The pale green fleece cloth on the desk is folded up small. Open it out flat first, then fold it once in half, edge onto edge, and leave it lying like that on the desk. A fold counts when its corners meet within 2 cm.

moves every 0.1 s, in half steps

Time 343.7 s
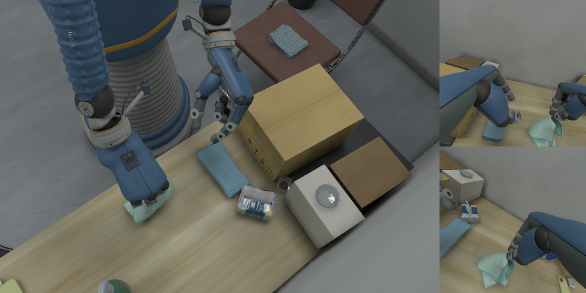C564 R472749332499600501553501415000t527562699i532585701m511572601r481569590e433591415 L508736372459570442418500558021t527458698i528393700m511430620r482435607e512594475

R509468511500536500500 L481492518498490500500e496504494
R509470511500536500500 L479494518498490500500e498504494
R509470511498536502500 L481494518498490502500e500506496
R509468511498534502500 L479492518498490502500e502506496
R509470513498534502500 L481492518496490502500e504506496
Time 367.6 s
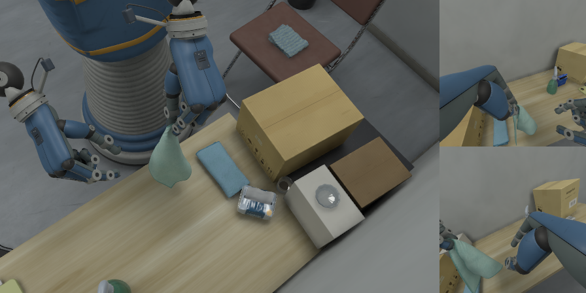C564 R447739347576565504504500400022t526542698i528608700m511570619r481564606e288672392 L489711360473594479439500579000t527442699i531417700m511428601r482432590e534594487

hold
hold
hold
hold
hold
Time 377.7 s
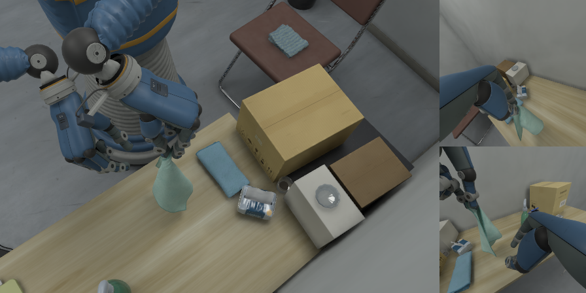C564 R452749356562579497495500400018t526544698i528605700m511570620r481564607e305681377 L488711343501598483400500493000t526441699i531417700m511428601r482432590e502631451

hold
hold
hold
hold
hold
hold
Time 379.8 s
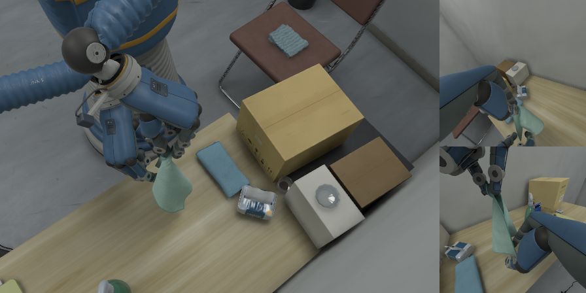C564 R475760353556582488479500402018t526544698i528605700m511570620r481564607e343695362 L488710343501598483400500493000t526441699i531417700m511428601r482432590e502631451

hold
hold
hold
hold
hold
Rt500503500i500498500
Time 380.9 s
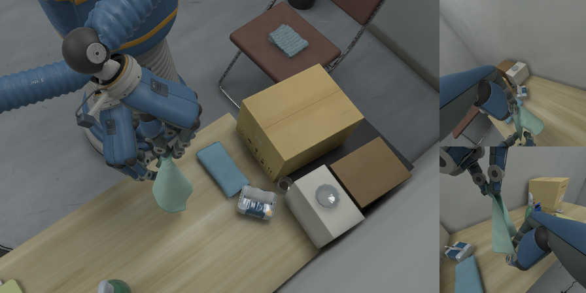C564 R475760353556582488479500402006t527553698i529599700m511570620r481564607e343695362 L488711343501598483400500493000t526441699i531417700m511428601r482432590e502631451

Rt500505500i501495500
Rt500505500i501496500
Rt500505500i500496500
Rt500505500i500496500
Rt499505500i500496500
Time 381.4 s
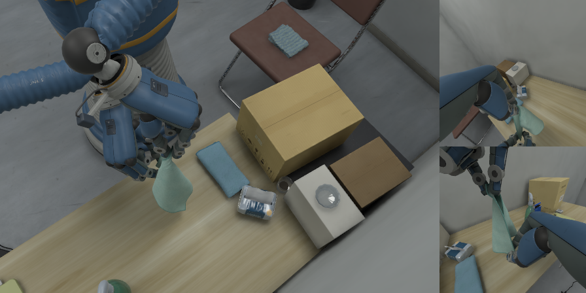C564 R475760353556582488479500402000t527560698i529593700m511570620r481564607e343695362 L488711343501598483400500493000t526441699i531417700m511428601r482432590e502631451

Rt499505500i500495500
Rt500505500i501495500
Rt500505500i500495500
Rt500506500i501494500
Rt500507499i501493499
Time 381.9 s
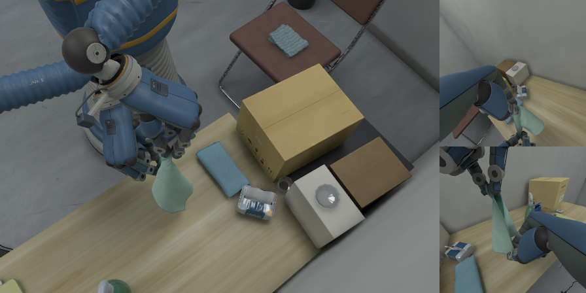C564 R475760353556582488479500402000t526563700i530589702m511570620r481564607e343695362 L488711343501598483400500493000t526441699i531417700m511428601r482432590e502631451

Rt501510497i502491497m500500499r500500499
Rt501518494i502485495m500499495r500500495
Rt502523492i504478492
Rt502523492m500499495r500500495
Rm500500495r500500495
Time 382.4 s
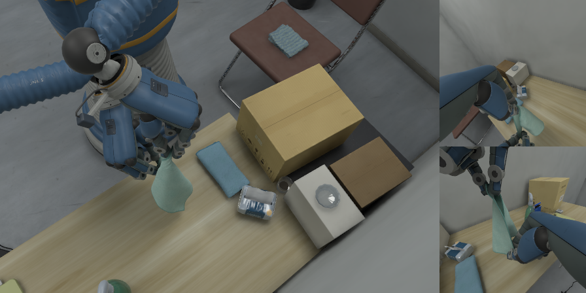C564 R475760353556582488479500402000t527564699i531589701m511569614r481564601e343695362 L488711343501598483400500493000t526441699i531417700m511428601r482432590e502631451

Rm500500495
Rm500500495r500501495
Rm500500495r500501496
Rm500500495r500501496
Rm500500495r500501496
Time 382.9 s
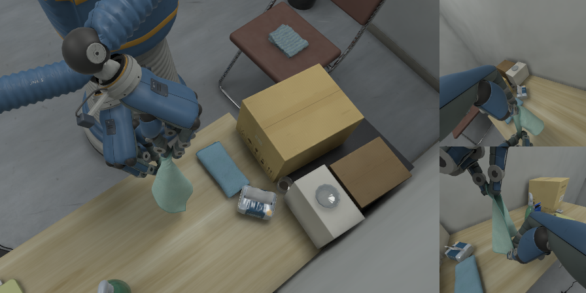C564 R475760353556582488479500402000t527564699i531589701m511569605r481566594e343695362 L488711343501598483400500493000t526441699i531417700m511428601r482432590e502631451

Rm500501496
Rm500502497r500502497
Rm500502498r500502498
Rr500502498
R500496502
R494488499498496504500r500501500 L505500508498504500500
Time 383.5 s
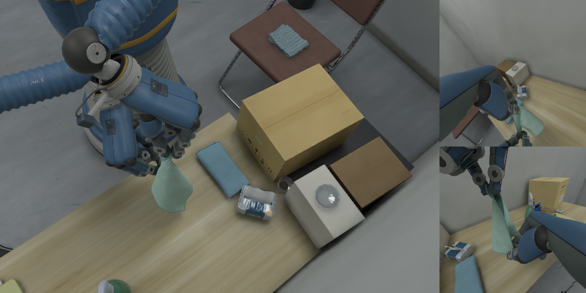C564 R475760353556582488479500402000t527564699i531589701m511572601r481569590e343695362 L488711343501598483400500493000t526441699i531417700m511428601r482432590e502631451

R483476493499488506500 L507502513496508500500
R471458488499478512500 L514506521494514501500
R462444483499468516500 L516508527494520501500
R454434478500462520500 L521510532494524501500
R452430476500460520500 L523512532494526501500
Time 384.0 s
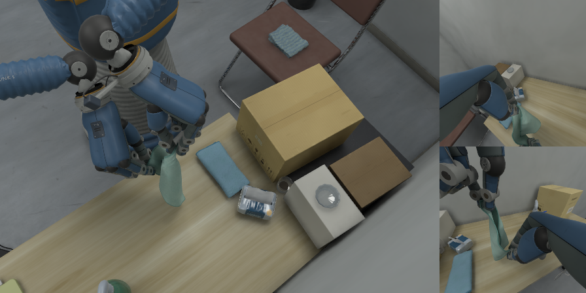C564 R467751350547588499500498400000t527564699i531589701m511572601r481569590e330684364 L491713347499597478400501507000t526441699i531417700m511428601r482432590e514626456

R454426476500460520500 L521514532494526502500
R460424475498460518500 L518516529494526502500
R472420472496460518500 L518516527494524502500
R480416472493460517500e469464515 L516516525494524502500
R490412471493460515500e483472509 L512516523494522504500
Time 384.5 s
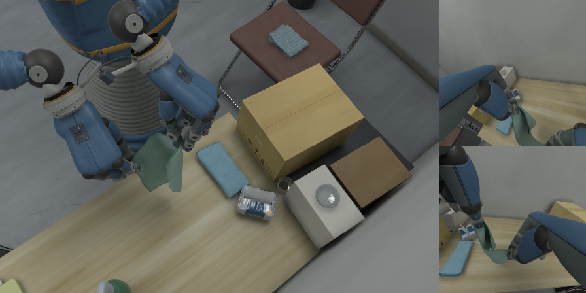C564 R459734344532594510532499405000t527564699i531589701m511572601r481569590e316671370 L494717352493596473404501527000t526441699i531417700m511428601r482432590e530622464

R493412470491460515500 L510518521494520504500
R497410470491458513500 L510516519494520504500
R500414472491458515500 L510518519494520502500
R500418474491458513500 L512518519494520502500
R502426478491460511500 L510518519494522504500
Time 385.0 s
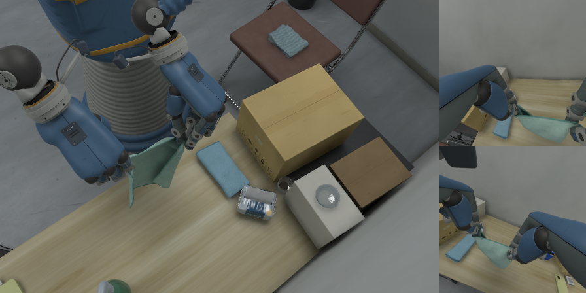C564 R457716337517598512562499422000t527565699i531589701m511572601r481569590e317664369 L496722356486594470410500543000t526441699i531417700m511428601r482432590e542623470

R505446488491458507500e519494490 L512520519493522507500t502487496i502509497m500501504r500501504
R512468499490458505500 L514520521491524509500t501503498i499490500m500503511r500502508
R515486507490458503500 L516520523491524511500t501514499i499487498m500501511r500503514
R517494509490458501500 L518520523489526513500t501517500i497479500m500502512r500503511
R517496511492458499500 L516520523489526513500t499514500i497482500m500500509r500501508
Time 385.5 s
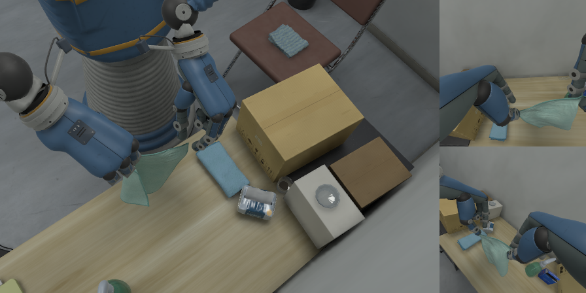C564 R460711337509599510585498447000t527565699i531589701m511572601r481569590e320663368 L499727359473591467420498560013t527455698i529400700m511431616r482435604e556627479

R517498511492456501500 L516522521489524513500t500505500i498489501m500501505
R517498511494456501500 L516520521489524511500t500500501i499497500m499499503e564552545
R515496511492458501500 L516520521489524511500t500499500
R517496513494458501500 L516520521489526511500t500499500
R517496513492458501500e541510483 L514520521489526513500
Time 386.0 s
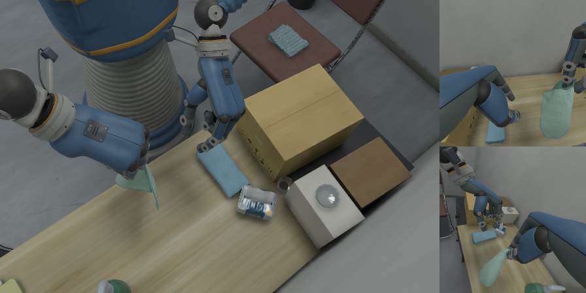C564 R463711338505600507597496476000t527565699i531589701m511572601r481569590e325663366 L501732363461586466432498573018t527456698i528394700m510430620r482435606e571636491

R517496511492456503500e546514480 L516520521489524513500
R515498511492456503500 L516522521489524513500
R517496513492458503500 L516520519489524511500i501500500
R515496513494462504500 L516520519491522511500
R513496511494468504500 L513516515491518509500
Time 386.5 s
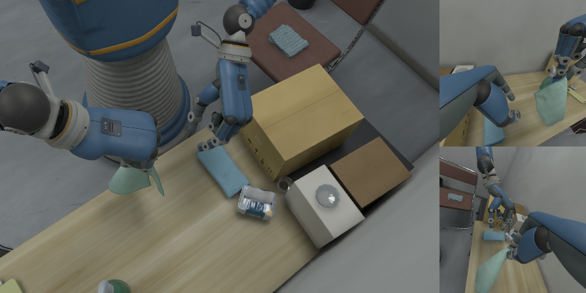C564 R467711340501600502599498513000t527565699i531589701m511572601r481569590e334664362 L503737367446578470450499587018t527456698i529394700m510430620r482435606e581646502

R509496507496476502500 L509510511493512507500
R504496506 L505504508
L500498504498502502500
hold
hold
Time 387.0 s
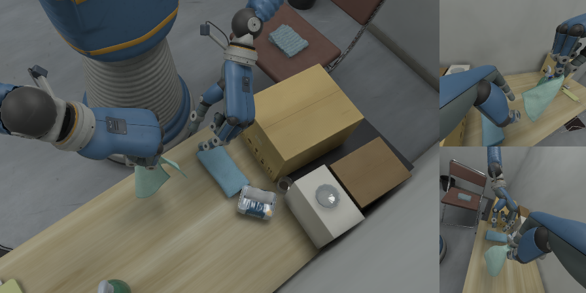C564 R468711340501600500598499521000t527565699i531589701m511572601r481569590e337664361 L504738368443576470454500589018t527456698i529394700m510430620r482435606e584649505

L500498504
hold
hold
hold
L498498502
